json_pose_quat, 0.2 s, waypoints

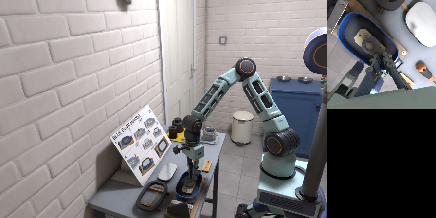R 389 146 870, -1 0 -100, 86 -51 -1, 12. Base. Camera 107 967 1601, 42 -82 -40, -90 -43 -6
{"arm": {"position": [0.389, 0.146, 0.870], "rotation": [0.002, -0.868, -0.496, 0.002], "gripper": 0.012}, "base": [0.000, 0.000, 0.000]}

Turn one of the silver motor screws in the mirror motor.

{"arm": {"position": [0.393, 0.144, 0.870], "rotation": [0.003, -0.733, -0.680, 0.001]}}
